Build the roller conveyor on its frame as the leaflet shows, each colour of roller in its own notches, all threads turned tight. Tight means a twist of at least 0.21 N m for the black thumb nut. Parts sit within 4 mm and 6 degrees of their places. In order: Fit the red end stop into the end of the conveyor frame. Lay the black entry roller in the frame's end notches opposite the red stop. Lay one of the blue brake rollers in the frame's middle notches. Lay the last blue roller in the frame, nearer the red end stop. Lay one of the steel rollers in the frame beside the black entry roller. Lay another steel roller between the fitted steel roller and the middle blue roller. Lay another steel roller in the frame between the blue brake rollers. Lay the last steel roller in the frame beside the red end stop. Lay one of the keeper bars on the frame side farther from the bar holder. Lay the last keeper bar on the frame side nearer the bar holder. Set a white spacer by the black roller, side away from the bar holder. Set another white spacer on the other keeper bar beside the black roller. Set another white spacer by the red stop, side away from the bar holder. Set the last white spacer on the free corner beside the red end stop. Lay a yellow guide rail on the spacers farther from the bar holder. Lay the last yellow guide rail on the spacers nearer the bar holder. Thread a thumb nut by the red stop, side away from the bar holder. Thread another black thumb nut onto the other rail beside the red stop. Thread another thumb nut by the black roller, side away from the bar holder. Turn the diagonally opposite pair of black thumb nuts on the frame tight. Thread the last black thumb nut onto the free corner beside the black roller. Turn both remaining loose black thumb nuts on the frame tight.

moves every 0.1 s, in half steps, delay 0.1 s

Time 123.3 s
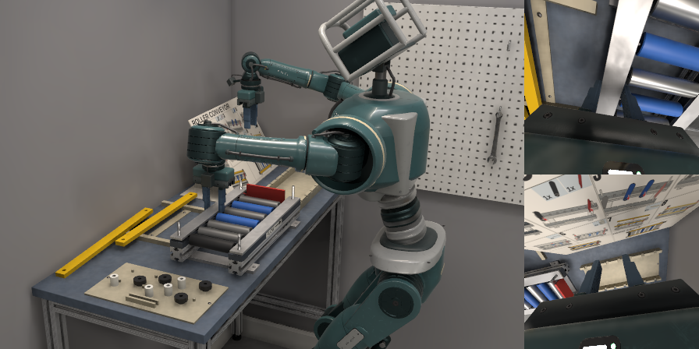C521 R495653764501600502542498591038e567617761 L471687664501600500591499459035e472614590

hold
hold
L500500500498500501511
hold
hold
hold
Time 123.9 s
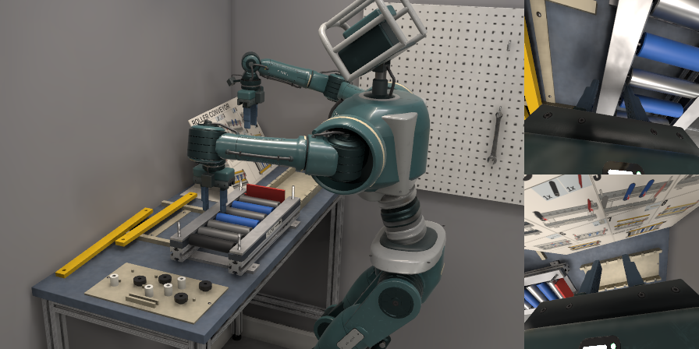C521 R495653764501600502542498591038e567617761 L471687664501600500591499459046e472614591

L500488500
L501464497500496500500
L498444483502488499500
L493434458500478500500
L487446434500472500500
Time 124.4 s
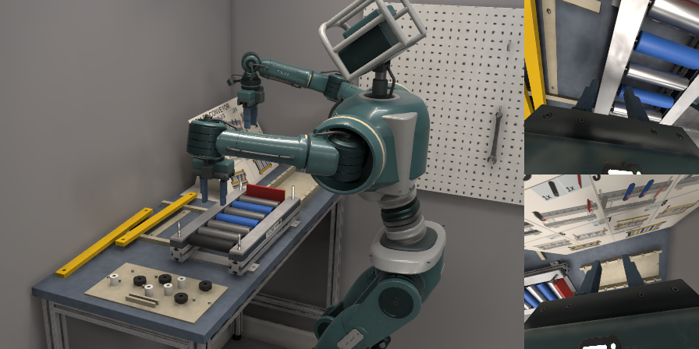C521 R495653764501600502542498591038e567617761 L471677660501600500594499467046e472608585

L484470413500470500500
L481490399500468500500e512488402
L479498395499468498500
L479500395499468498500
L480502397498468501500
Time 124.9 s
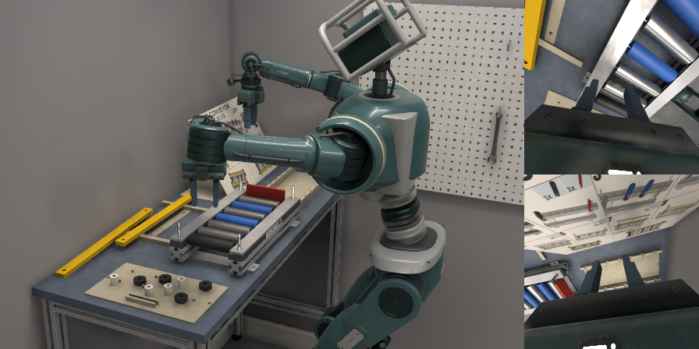C521 R495653764501600502542498591038e567617761 L466673634501600501600499496046e476606560

L481500396498468501500
L480498397500468500500
L480500397499468498500
L480502397497468499500
L480504397498468501500e553514430
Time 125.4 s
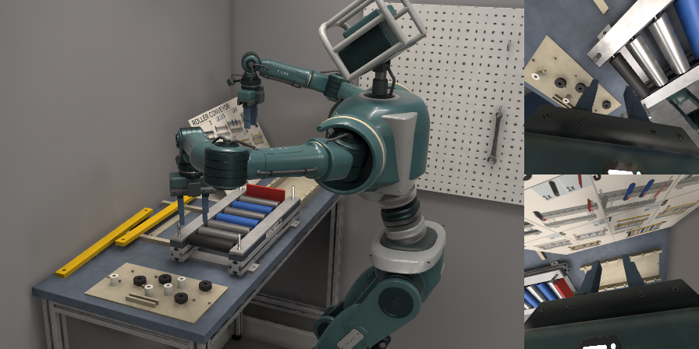C521 R495653764501600502542498591038e567617761 L460673606501600500597499525046e488610537

L480506397500468500500e556514435
L482524405500468500500
L484550422498470501500
L489566447498472501500
L494568473500476500500
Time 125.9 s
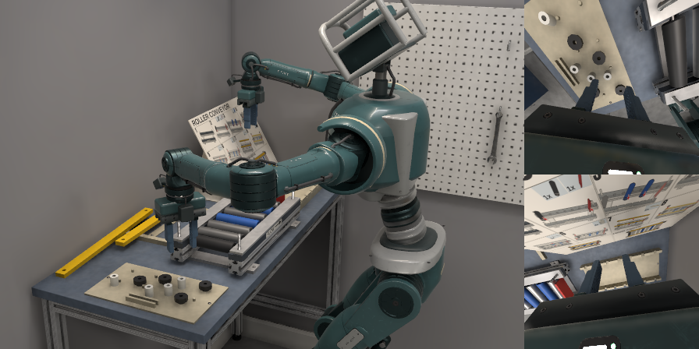C521 R495653764501600502542498591038e567617761 L456682584500600500586500552046e500615524

L500556491500484500500
L499538498498492501500
L500520500
L500508500500500500500
hold
